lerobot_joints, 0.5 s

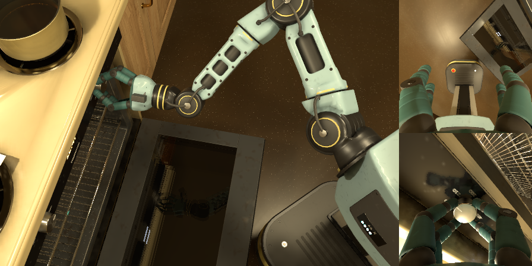R joints 36 120 -68 122 -18 -58 -3, 422 -650 793, 71 -71 0, 49 49 -72, 23, tips 19 -20 131, 19 19 131, -19 13 130, -19 -14 130. L joints 120 13 -91 86 -61 98 -15, 411 -11 838, 0 0 -100, 0 -100 0, 112, tips 19 66 131, 19 -66 131, -19 -66 131, -19 66 131. Torso joints 378. Camera 491 -107 1549, -24 -36 -90, -84 55 0
{"right_j1.pos": 36.1, "right_j2.pos": 119.9, "right_j3.pos": -67.7, "right_j4.pos": 122.1, "right_j5.pos": -18.0, "right_j6.pos": -58.4, "right_j7.pos": -3.2, "right_grip.pos": 20, "right_thumb_x.pos": 19.0, "right_thumb_y.pos": -19.6, "right_thumb_z.pos": 130.8, "right_index_x.pos": 18.6, "right_index_y.pos": 19.2, "right_index_z.pos": 130.6, "right_middle_x.pos": -18.6, "right_middle_y.pos": 12.9, "right_middle_z.pos": 129.8, "right_ring_x.pos": -18.6, "right_ring_y.pos": -14.0, "right_ring_z.pos": 129.7, "left_j1.pos": 120.0, "left_j2.pos": 13.4, "left_j3.pos": -90.6, "left_j4.pos": 86.1, "left_j5.pos": -61.1, "left_j6.pos": 98.1, "left_j7.pos": -15.4, "left_grip.pos": 100, "left_thumb_x.pos": 18.6, "left_thumb_y.pos": 66.1, "left_thumb_z.pos": 131.0, "left_index_x.pos": 18.6, "left_index_y.pos": -66.1, "left_index_z.pos": 131.1, "left_middle_x.pos": -18.6, "left_middle_y.pos": -66.1, "left_middle_z.pos": 131.0, "left_ring_x.pos": -18.6, "left_ring_y.pos": 66.1, "left_ring_z.pos": 131.0, "t1.pos": 378.0}

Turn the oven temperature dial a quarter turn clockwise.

{"right_j1.pos": 36.0, "right_j2.pos": 119.9, "right_j3.pos": -67.7, "right_j4.pos": 122.1, "right_j5.pos": -18.0, "right_j6.pos": -58.3, "right_j7.pos": -3.2, "right_grip.pos": 31, "right_thumb_x.pos": 19.2, "right_thumb_y.pos": -28.1, "right_thumb_z.pos": 131.1, "right_index_x.pos": 18.6, "right_index_y.pos": 27.2, "right_index_z.pos": 130.9, "right_middle_x.pos": -18.6, "right_middle_y.pos": 23.2, "right_middle_z.pos": 130.7, "right_ring_x.pos": -18.6, "right_ring_y.pos": -24.0, "right_ring_z.pos": 130.4, "left_j1.pos": 120.0, "left_j2.pos": 13.3, "left_j3.pos": -90.6, "left_j4.pos": 86.0, "left_j5.pos": -61.1, "left_j6.pos": 98.1, "left_j7.pos": -15.4, "left_grip.pos": 100, "left_thumb_x.pos": 18.6, "left_thumb_y.pos": 66.1, "left_thumb_z.pos": 131.0, "left_index_x.pos": 18.6, "left_index_y.pos": -66.1, "left_index_z.pos": 131.1, "left_middle_x.pos": -18.6, "left_middle_y.pos": -66.1, "left_middle_z.pos": 131.0, "left_ring_x.pos": -18.6, "left_ring_y.pos": 66.1, "left_ring_z.pos": 131.0, "t1.pos": 378.0}
